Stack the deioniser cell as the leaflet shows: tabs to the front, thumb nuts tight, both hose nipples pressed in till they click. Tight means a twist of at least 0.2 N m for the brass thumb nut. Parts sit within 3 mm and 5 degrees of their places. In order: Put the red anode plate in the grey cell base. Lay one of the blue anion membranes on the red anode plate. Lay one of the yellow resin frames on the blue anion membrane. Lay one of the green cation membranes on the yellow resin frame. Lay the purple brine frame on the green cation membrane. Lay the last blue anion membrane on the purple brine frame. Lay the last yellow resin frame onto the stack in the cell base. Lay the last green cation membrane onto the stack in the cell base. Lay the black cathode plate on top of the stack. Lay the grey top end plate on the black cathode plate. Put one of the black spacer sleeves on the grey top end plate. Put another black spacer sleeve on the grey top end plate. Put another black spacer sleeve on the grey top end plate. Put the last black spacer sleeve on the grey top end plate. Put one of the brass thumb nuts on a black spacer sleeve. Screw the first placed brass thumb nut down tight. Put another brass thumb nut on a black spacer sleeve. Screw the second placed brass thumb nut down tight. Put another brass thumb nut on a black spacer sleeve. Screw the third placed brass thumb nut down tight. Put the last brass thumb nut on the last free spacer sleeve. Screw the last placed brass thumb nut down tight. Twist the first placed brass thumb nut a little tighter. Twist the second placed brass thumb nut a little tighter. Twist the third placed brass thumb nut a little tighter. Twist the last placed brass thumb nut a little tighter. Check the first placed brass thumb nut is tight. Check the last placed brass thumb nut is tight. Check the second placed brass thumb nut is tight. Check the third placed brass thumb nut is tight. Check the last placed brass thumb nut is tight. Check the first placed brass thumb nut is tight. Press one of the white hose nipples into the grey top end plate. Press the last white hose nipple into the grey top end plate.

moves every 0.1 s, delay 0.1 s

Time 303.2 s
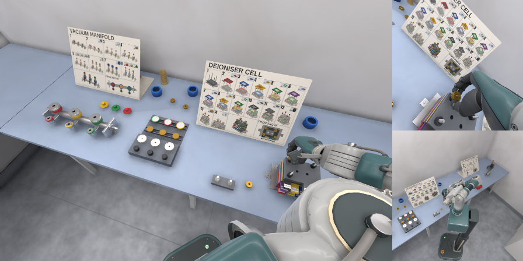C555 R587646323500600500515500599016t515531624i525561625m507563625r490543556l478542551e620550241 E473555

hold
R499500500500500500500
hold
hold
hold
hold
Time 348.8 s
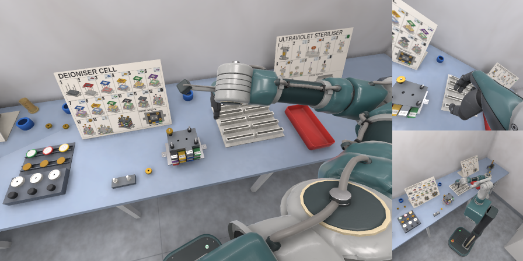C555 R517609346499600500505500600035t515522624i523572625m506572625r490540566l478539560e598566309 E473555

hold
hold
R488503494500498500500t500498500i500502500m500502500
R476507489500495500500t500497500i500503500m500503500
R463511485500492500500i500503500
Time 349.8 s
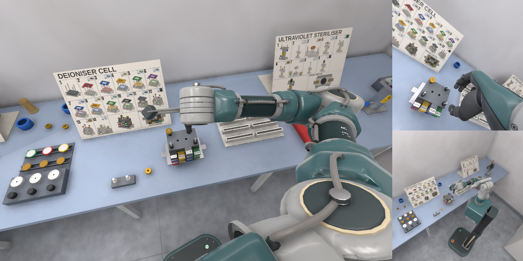C555 R489618336500600500483500599041t515519624i523575625m506575625r490540566l478539560e575583322 E473555

R448516479501488500500e454520512
R447516479500488500500e454520508
R448516479500488500500e455518505
R450517479500489500500e457516503
R456522481500490500500e464515499
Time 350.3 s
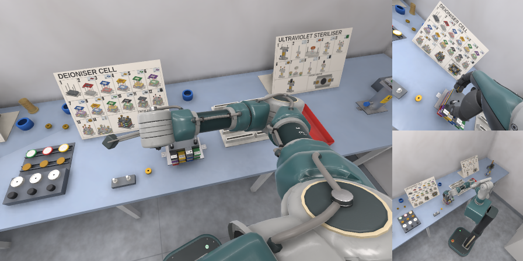C555 R464627326501600500463500593041t515519624i523575625m506575625r490540566l478539560e551592327 E473555

R463528485500492501500e472515495
R474534489500494501500e484515493
R484537492500496501500e492515492
R492536496e499513491
R497536498501499500500e503513491
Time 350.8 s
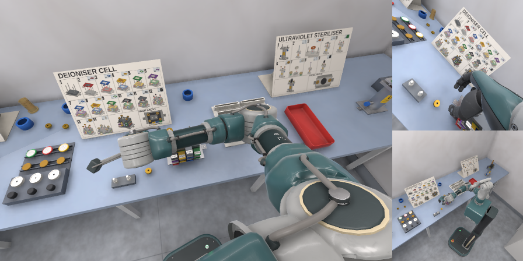C555 R452643321500600499455501589041t515519624i523575625m506575625r490540566l478539560e543600324 E473555

R499536499e504512491
R500536499e504512491
R500533499e503510492
R500530498
R500525498
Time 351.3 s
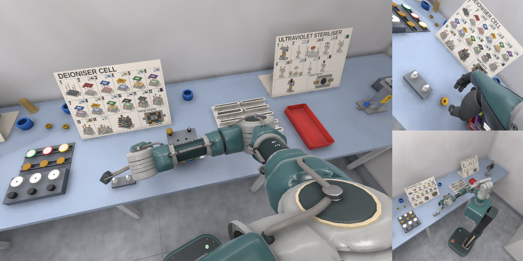C555 R452660321501600500454500589041t515519624i523575625m506575625r490540566l478539560e544605319 E473555

R500520499
R500516499
R499512499
R500508499
R500504499
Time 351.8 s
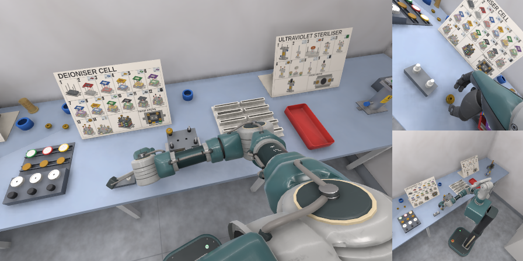C555 R451668321500600500454500589041t515519624i523575625m506575625r490540566l478539560e544608317 E473555

R500502499
hold
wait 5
R500501499
R500503499
R500505500
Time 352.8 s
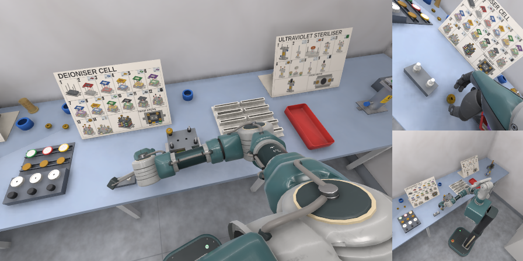C555 R452669321500600500454500589041t515519624i523575625m506575625r490540566l478539560e544608317 E473555

R500505500
R500505500
R500505499
R500505499
R499505499
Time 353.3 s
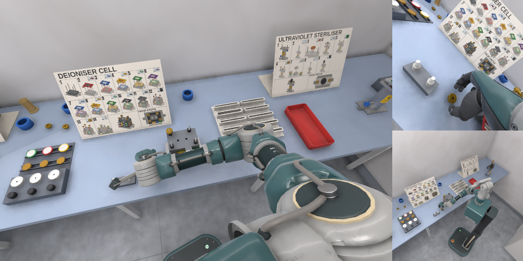C555 R452671322500600500455500589041t515519624i523575625m506575625r490540566l478539560e544609316 E473555

R499505499
R499505499
R500505499e500499501
R500505499
R500505499
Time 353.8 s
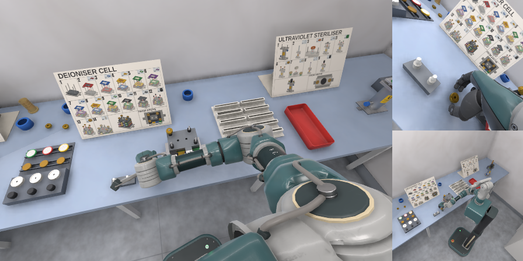C555 R452674322500600500455500589041t515519624i523575625m506575625r490540566l478539560e544610316 E473555

R500506498
R500506498
R500500499
R500499499500500500500
hold
